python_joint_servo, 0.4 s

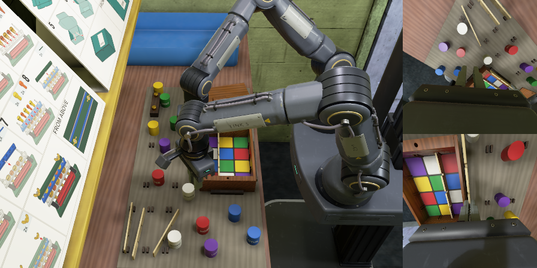R joints -10 50 23 87 -41 62 -38, 490 -14 114, 1 0 -100, 100 1 1, 3. L joints -9 26 -6 91 -19 66 45, 484 220 203, -1 0 -100, 54 -84 0, 15. Torso joints 510. Base. Camera 453 840 1050, 2 -68 -73, -100 -2 0
right.servo_j([-0.177, 0.872, 0.407, 1.521, -0.716, 1.086, -0.668])
right.gripper.move(0.003)
left.servo_j([-0.165, 0.451, -0.101, 1.592, -0.328, 1.156, 0.789])
left.gripper.move(0.015)
torso.move(0.510)
base.move(0.000, 0.000, 0.000)

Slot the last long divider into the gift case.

right.servo_j([-0.192, 0.686, 0.437, 1.906, -0.719, 0.945, -0.478])
right.gripper.move(0.000)
left.servo_j([-0.079, 0.723, -0.215, 1.407, -0.245, 1.006, 1.112])
torso.move(0.509)
